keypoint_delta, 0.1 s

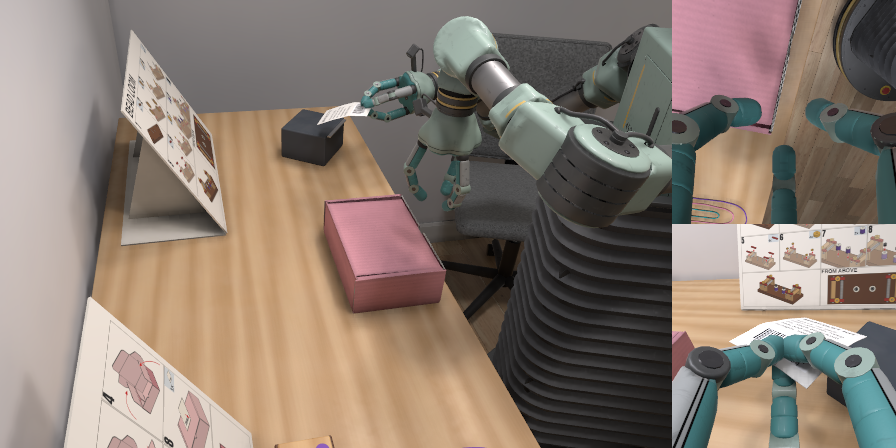R 91 514 1183, -90 13 -41, -26 59 76, 0, tips 0 -6 146, 5 3 146, -6 4 147. L 189 508 824, -2 100 0, 58 1 82, 36, tips 0 26 147, 23 -13 146, -22 -13 147. Base. Camera 675, 2 57 82, 100 -4 0

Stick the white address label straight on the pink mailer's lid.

R504499452518493469506509487t500517490i480489485m521487484 L482500492491501502496500498t500500500i500500500m500500500 B500500500
